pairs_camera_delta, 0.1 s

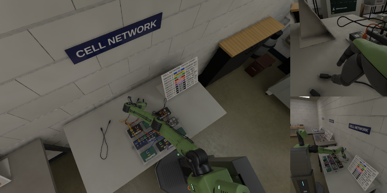R -22 61 1304, 10 -16 98, 99 14 -7, 14, tips 15 26 124, 15 68 126, 7 43 74, -10 41 66. Base. Camera 2116, 2 -42 -91

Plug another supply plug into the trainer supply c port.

position x=+2 y=-4 z=+11 rotation rx=+2.4 ry=-1.1 rz=-1.9 grip=+1 thumb thumb_x=+0 thumb_y=-1 thumb_z=+0 index index_x=+0 index_y=+0 index_z=+0 middle middle_x=+0 middle_y=+0 middle_z=+0 ring ring_x=+0 ring_y=+0 ring_z=+0 | base forward=+0 left=+0 turn_left=+0.0
